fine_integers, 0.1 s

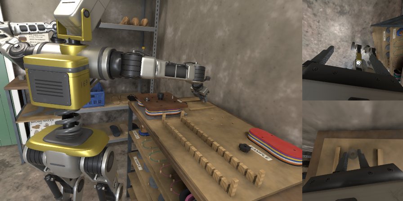R 578 -599 48, 46 -45 -77, -70 -71 0, 30. L 331 269 235, 0 0 -100, 0 -100 0, 110. Base. Camera -613 -384 439, 93 11 -35, 15 -99 7
57776,-59856,4775,25303,-10348,9214,2991,33104,26917,23462,31396,9,-5,11000,0,0,0

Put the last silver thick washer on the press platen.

57108,-58750,8675,25688,-9729,9353,1994,33050,26907,23499,31395,8,2,11000,1,3,-1
